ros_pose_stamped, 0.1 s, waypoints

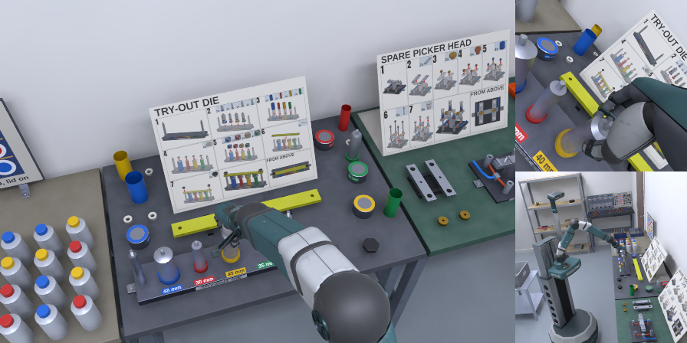R 513 395 134, 2 -1 -100, 76 65 1, 30, tips 15 25 124, 21 69 125, 4 70 125. Base. Camera -101 161 1166, 61 16 -77, 24 -97 -1
pose: {position: {x: 0.5129, y: 0.3946, z: 0.1338}, orientation: {x: 0.417, y: 0.909, z: 0.001, w: 0.008}}
gripper: {position: 0.0295}
thumb: {thumb_x: 0.0151, thumb_y: 0.0250, thumb_z: 0.1240}
index: {index_x: 0.0213, index_y: 0.0695, index_z: 0.1251}
middle: {middle_x: 0.0038, middle_y: 0.0696, middle_z: 0.1246}
base: {forward: 0.0000, left: 0.0000, turn_left: 0.000}

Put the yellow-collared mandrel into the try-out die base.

pose: {position: {x: 0.5127, y: 0.3944, z: 0.1176}, orientation: {x: 0.413, y: 0.911, z: -0.001, w: 0.008}}
gripper: {position: 0.0150}
thumb: {thumb_x: 0.0164, thumb_y: 0.0379, thumb_z: 0.1210}
index: {index_x: 0.0208, index_y: 0.0593, index_z: 0.1223}
middle: {middle_x: 0.0040, middle_y: 0.0670, middle_z: 0.1238}
